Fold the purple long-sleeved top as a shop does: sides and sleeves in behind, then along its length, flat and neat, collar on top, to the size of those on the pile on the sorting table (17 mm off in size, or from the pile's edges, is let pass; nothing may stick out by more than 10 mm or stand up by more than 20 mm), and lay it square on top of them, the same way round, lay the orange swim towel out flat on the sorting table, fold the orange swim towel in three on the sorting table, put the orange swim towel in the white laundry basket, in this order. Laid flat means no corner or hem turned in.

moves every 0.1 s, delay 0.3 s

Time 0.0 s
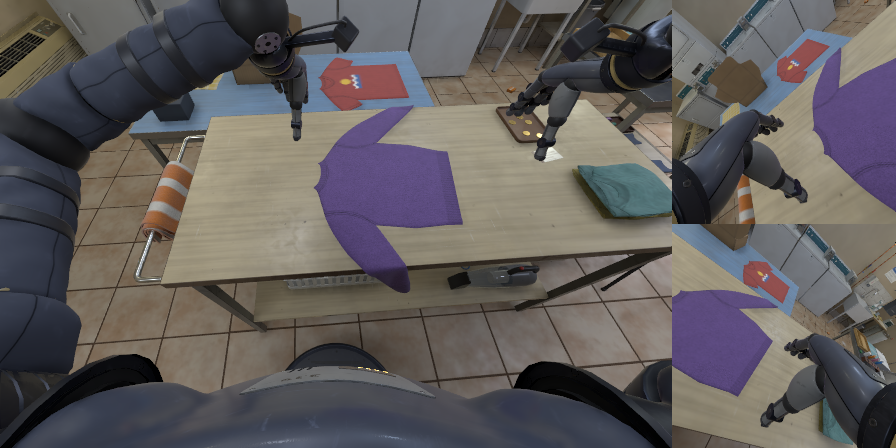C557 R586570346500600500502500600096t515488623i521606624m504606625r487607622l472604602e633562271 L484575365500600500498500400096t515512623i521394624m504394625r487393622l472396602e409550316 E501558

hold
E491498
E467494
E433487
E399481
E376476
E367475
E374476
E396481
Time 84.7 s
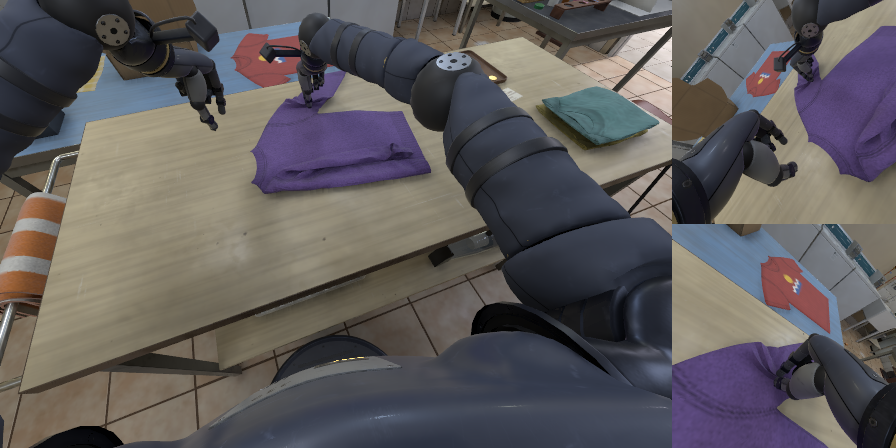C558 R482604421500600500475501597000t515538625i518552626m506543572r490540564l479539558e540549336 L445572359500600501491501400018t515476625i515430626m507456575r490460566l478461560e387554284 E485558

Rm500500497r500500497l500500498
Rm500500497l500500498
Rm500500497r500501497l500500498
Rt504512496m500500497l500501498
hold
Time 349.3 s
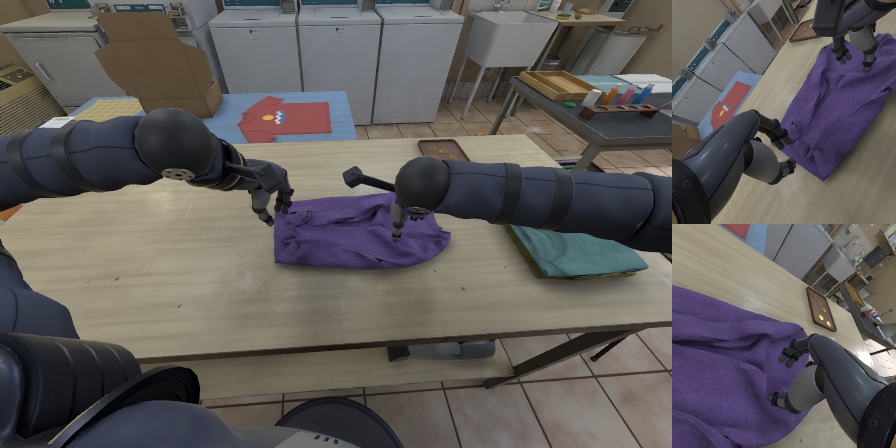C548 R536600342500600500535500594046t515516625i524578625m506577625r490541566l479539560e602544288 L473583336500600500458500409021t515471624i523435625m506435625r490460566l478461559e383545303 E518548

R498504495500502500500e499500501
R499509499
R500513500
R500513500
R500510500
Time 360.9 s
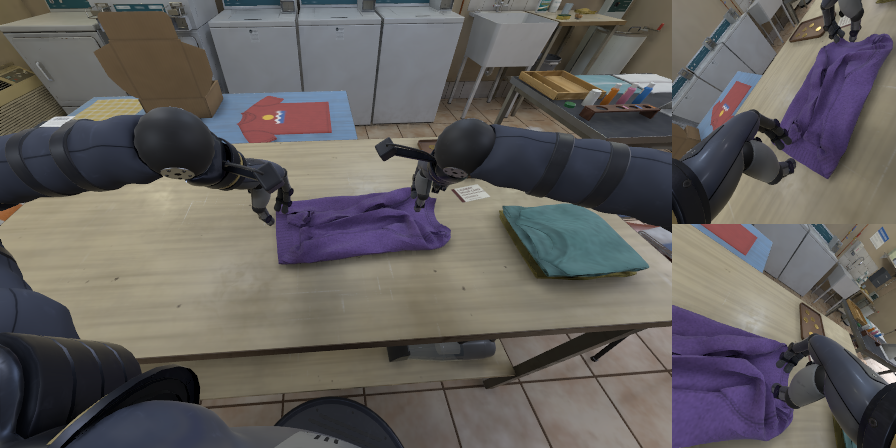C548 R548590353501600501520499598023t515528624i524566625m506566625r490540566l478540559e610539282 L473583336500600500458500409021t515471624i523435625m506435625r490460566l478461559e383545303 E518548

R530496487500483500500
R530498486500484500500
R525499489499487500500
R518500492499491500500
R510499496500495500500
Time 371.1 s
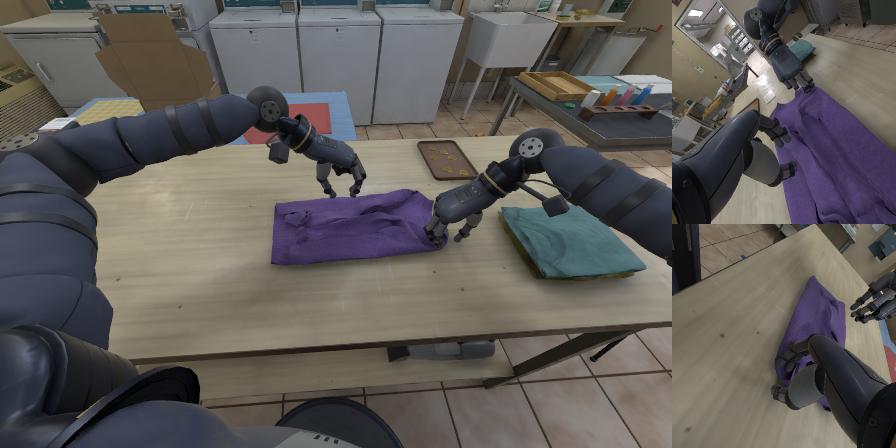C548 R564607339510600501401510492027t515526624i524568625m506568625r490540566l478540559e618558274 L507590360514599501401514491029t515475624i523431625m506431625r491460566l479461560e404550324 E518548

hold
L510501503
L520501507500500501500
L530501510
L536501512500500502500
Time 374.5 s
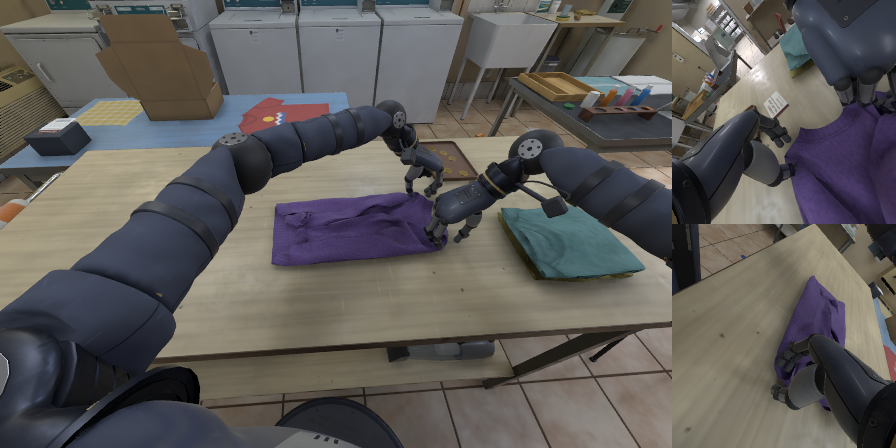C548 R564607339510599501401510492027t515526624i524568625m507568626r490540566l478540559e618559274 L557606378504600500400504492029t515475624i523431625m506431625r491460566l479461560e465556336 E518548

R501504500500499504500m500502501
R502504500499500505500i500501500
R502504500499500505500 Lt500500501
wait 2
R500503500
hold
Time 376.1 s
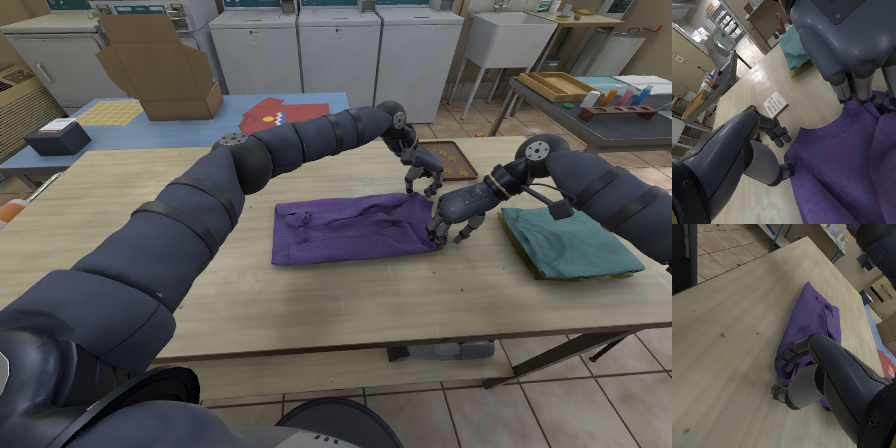C548 R564608339502600500400502492027t515526624i524568626m506568626r490540566l478540559e619561273 L557607378504600500400504492029t515475624i523431625m506431625r491460566l479461560e465557336 E518548

Rm500502500
Ri500500499
Lt500501500
hold
Rm500501501
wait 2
L501503500500500503500
Ri500500501 L501503500500500506500
L502503501500500507500t500501501
L501503501500500507500
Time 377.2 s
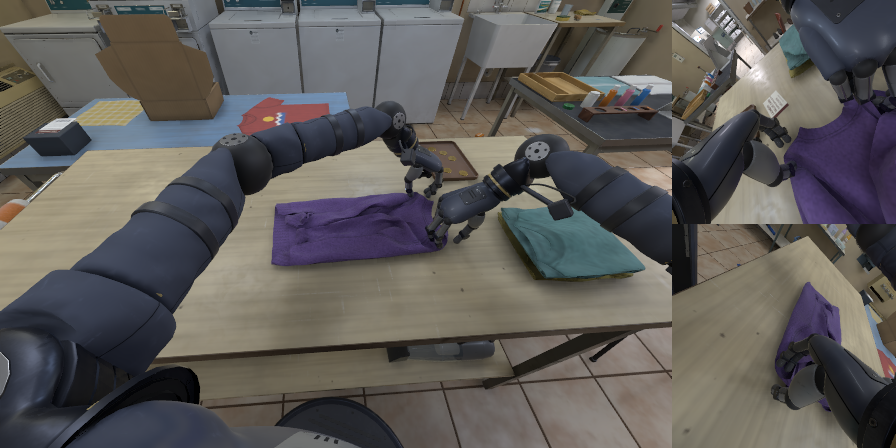C548 R564608339502600500400502491027t515526624i524568625m506568625r490540566l478540559e619561273 L557607378503600500400503492029t515475624i523431625m506431625r491460566l479461560e465557336 E518548

hold
hold
hold
Rt500505500i500494500m500495500 Lt500494500i500504500m500505500
R499502500 L498502500
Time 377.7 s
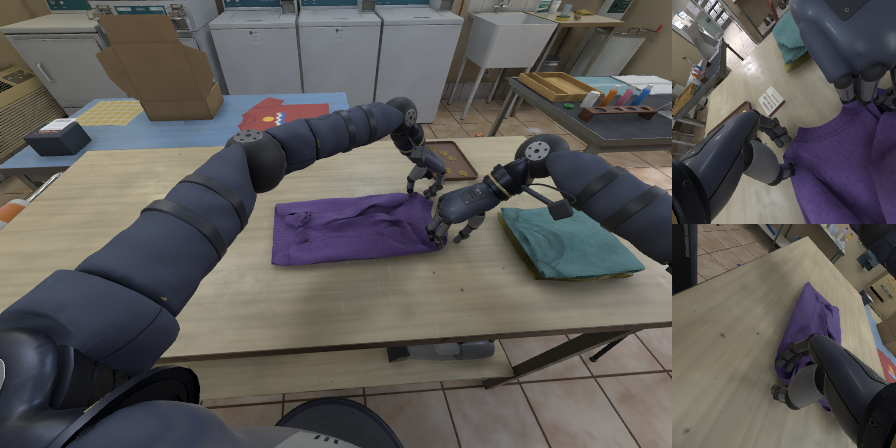C548 R564608339502600500400502491027t515526624i524568626m506568626r490540566l478540559e619561273 L557607378493600500401493492029t515475625i523431625m506431625r491460566l479461560e471555335 E518548

R498502500i500493499m500494499 L497502500t500494500m500505500
R497503500t500504500i500493499m500494500 L497502500t500494500i500504501m500505500
R498502500t500504500i500494500m500495500 L498502500t500494500m500505500
R498502500t500504500i500495500m500496500 L498502500t500494500i500505500m500505500
R498502500t500504500i500495500m500495500 L497502500t500493499i500507499m500506499
R498502500t500504500i500494500m500495500 L497502501t500492499i500507499m500506499
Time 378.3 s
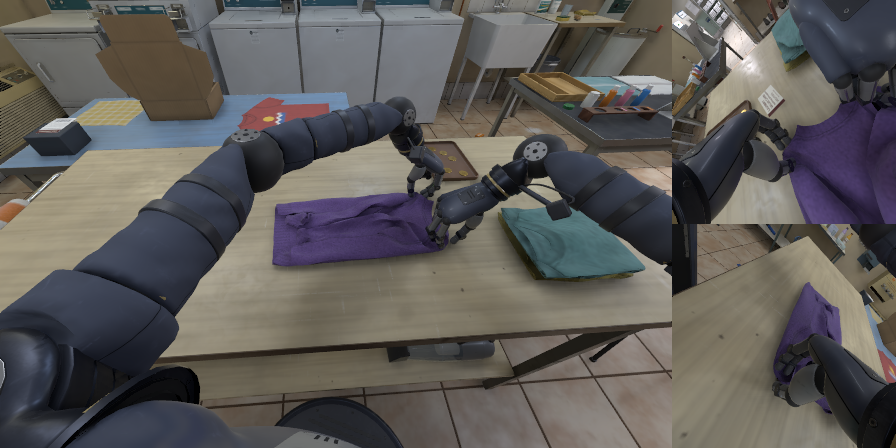C548 R564608339502600500400503491016t515531624i524562626m506562625r490540566l478540559e619561273 L556607378493600500401493492019t515470625i523435625m506436625r491460566l479461560e470554335 E518548

R498502500t500504500i500494500m500495500 L497502501t500493499i500506500m500505500
R498502500t500505500i500494499m500495500 L498502500t500494499i500505500m500504500
R498501500t500505500i500494498m500495500 L497503500t500494500i500505500m500505500
R498501500t500506500m500495500 L497502500t500493499i500506499m500506499
Rt500507499m500494499 L497502500t500498499i500506499m500507499
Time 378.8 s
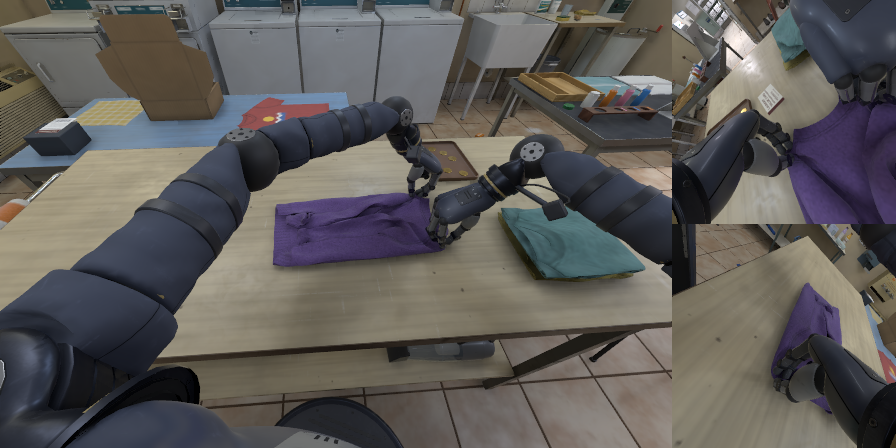C548 R562608338503600500400503492001t515537624i524553626m506554625r490540566l478540559e619561274 L555607378493600500401493492003t515462625i524444625m506445625r491460566l479461560e468554336 E518548

Rm500495499 Lt500493498i499504499m500504498
Rt500512496i498498500m499494497l501500500 Lt501484495i498507498m499507496r499500498l500500498
Rt501520492i497494498m498491494r500500497l501500498 L499502501t502475491i497510496m498510494r500500497l500500497
R500501499t502527489i496491497m498488493 L499501501t503473489i497511495m498512493
Rr500500497l501500497 Lm499511494r500500497l501500497
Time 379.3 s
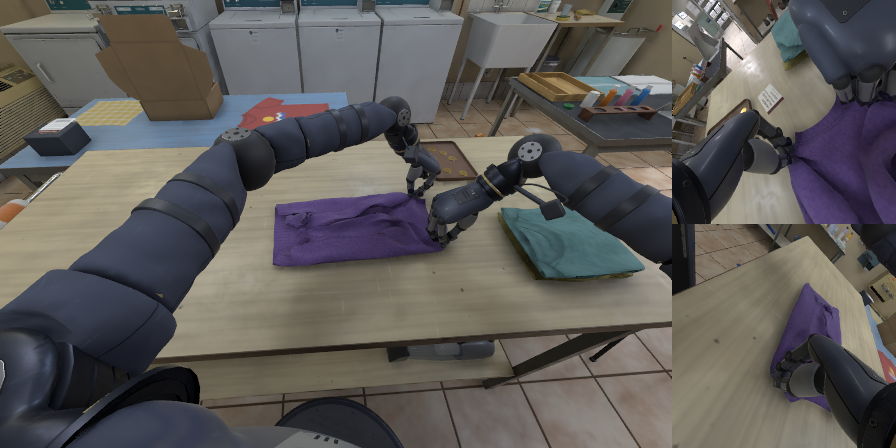C548 R561607339503600500400503492000t515538626i525547624m507551627r490540566l478540559e618561274 L554607378493600500401493492000t515462626i525449626m507448627r491460566l479461560e466554336 E518548

Rt502523490r500500497 Lr500500497
Rl501500498 Li495510495l501499498
Rr500500497l500500498 Lr500500497l500500498
Rl500500498 Ll500500498
Rr500501497l500500498 Li496512495r500499497l500500498
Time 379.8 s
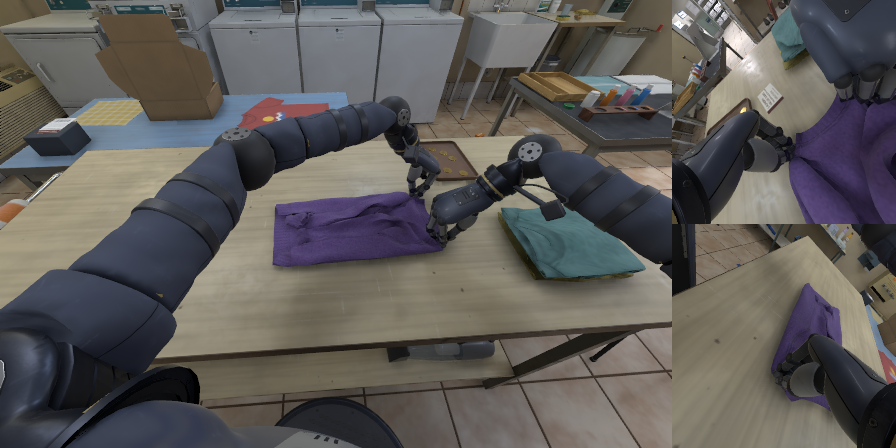C548 R561608338503600500400503491000t514543624i523548625m502549626r490540562l479540556e618561274 L554607378493600500401493492000t515457624i526449626m505451624r490460562l479461556e466554336 E518548

Rl500501498 Ll500499498
R499498500500500501500r500501498l500501498 L500499500
R499495500500500502500 L499497500499500501500r499499499l500499499
R499492500500500504500r500501499l500501499 L498493499499500502500l500499499
R498489500499500506500l500501499 L497490499499500503500r499499499
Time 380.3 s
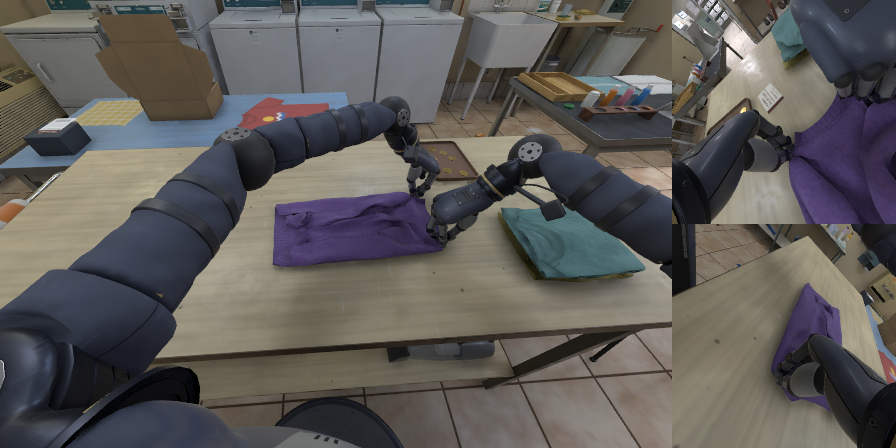C548 R561608338503600500400503491000t514543624i523548625m502549626r490541558l479540553e618561274 L554607378493600500401493492000t515456624i524448626m506451625r491459558l479460552e466554336 E518548

R497487499499500507500r499501499 L497488499499500503500t503480491r500499499l500499499
R496486499500500507500r499501499 L496487499500500503500r500498499
R495487499500500507500 L495487498500500503500
R494487499499500506500r500501499 L495488499500500503500
R494487499499500506500 L494489499499500503500
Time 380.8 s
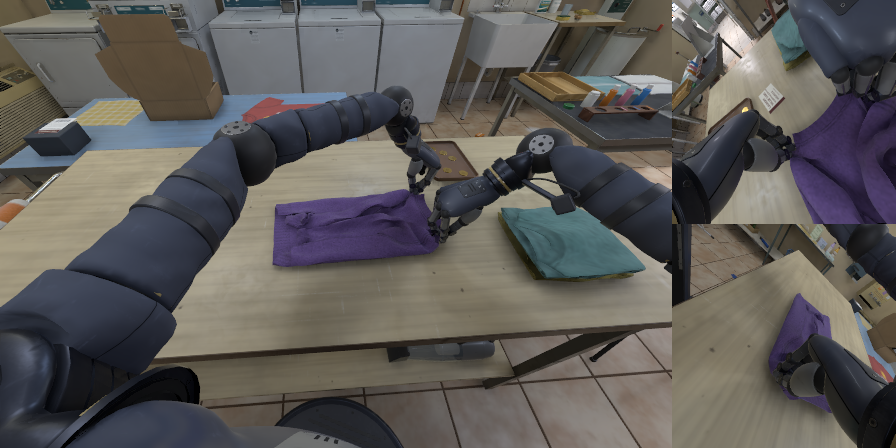C548 R559602338493600499401493491000t514545624i523549625m502549626r490542556l478542551e619561273 L552603377489599499401489492000t515455624i525448626m506451624r490458556l478458551e467552336 E518548

R493487499499500506500 L494488499499500503500
R494490499499500505500 L494490499
R495492499500500504500 L495493499500500502500
R496495499 L496495500
R498498499500500501500
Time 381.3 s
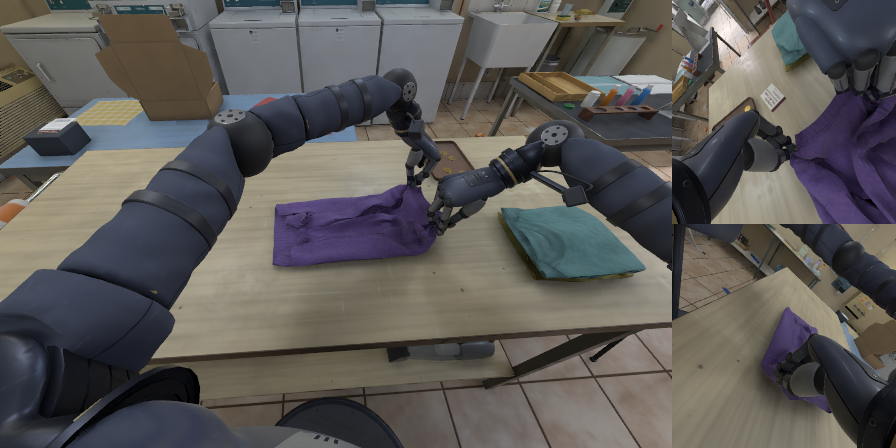C548 R556595337482598498402482492000t514545624i523549625m502549626r490543556l478542551e619562273 L549596377484599498402484492000t515454624i525448626m506451624r490457556l478458551e467548336 E518548

hold
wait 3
L500500499
hold
hold
hold
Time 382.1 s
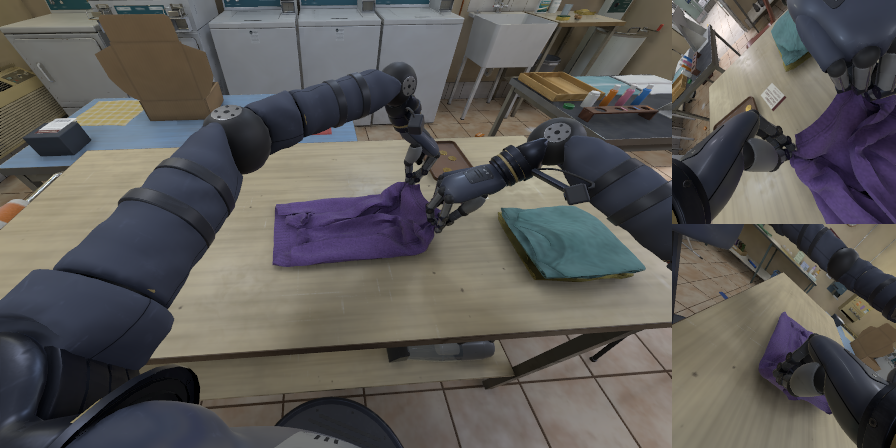C548 R554594337479598498403479492000t514545624i523549625m502549626r490543556l478542551e619562273 L548595377482598498402482492000t515454624i525448626m506451624r490457556l478458551e466546336 E518548

R499495500 L498495499
R497490499 L497490499
R495484499500500501500 L496485499500500501500
R493481499 L494483498500500502500
R492480499500500502500 L493482499
R491481498e499490503 L492483499500500501500
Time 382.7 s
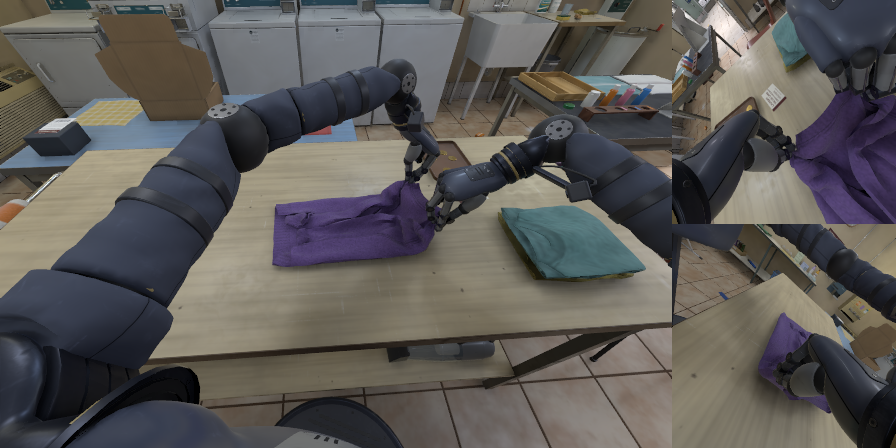C548 R554592337479598498403479492000t514545624i523549625m502549626r490543556l478542551e619562273 L547593376482598498402482492000t515454624i525448626m506451624r490457556l478458551e465545336 E518548

R491482498500500501500 L491485499e492489499
R490483498 L490485499
R488483498500500499500 L489484499
R487484498500500498500 L488485498500500499500
R485484498501500497500 L486486499500500498500
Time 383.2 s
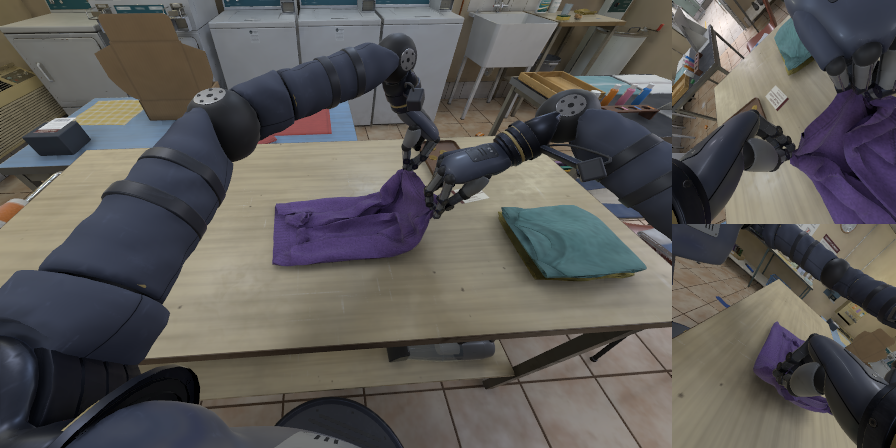C548 R550581336477597498403477492000t515546623i523549625m502548625r490543556l478542551e618557274 L543583376480598498402480492000t515454624i525448626m506451624r490457556l478458551e463540336 E518548

R484485498501500497500 L485486498500500498500
R483485498500500496500 L484487498500500498500
R482487497500500497500 L484488498500500498500
R481489497500500497500e492486507 L484490498500500498500
R481491498500500497500 L483492498500500497500
